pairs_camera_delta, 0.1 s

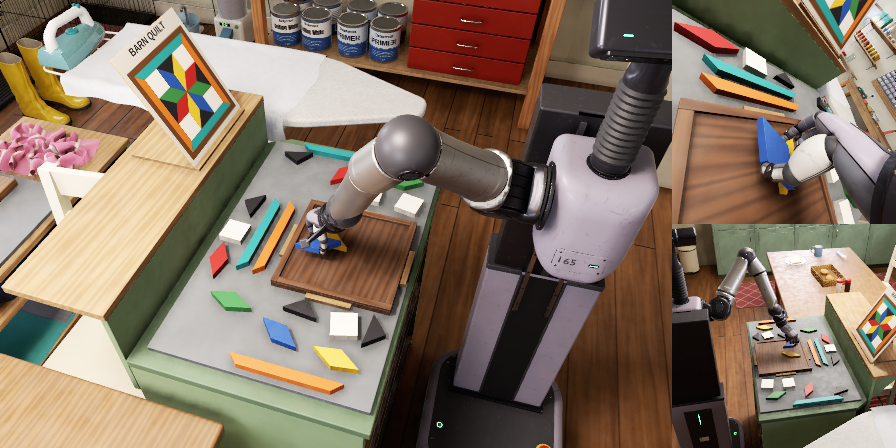R -40 40 1254, 0 70 71, -45 -63 63, 22, tips 13 15 104, 13 61 105, 5 37 53, -9 36 47. Base. Camera 1846, 0 -70 -71

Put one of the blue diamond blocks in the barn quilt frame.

position x=+7 y=-3 z=+6 rotation rx=+0.4 ry=-0.2 rz=-0.2 grip=-15 thumb thumb_x=+1 thumb_y=+17 thumb_z=-3 index index_x=+2 index_y=-16 index_z=-4 middle middle_x=+0 middle_y=+0 middle_z=+0 ring ring_x=+0 ring_y=+0 ring_z=+0 | base forward=+0 left=+0 turn_left=+0.0
